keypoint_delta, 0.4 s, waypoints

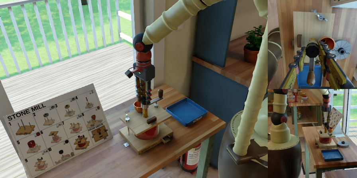R 18 656 879, 0 100 0, -64 0 77, 32. Camera 892, -3 56 83, 100 5 0

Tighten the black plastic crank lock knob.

R501500498509500487488499516
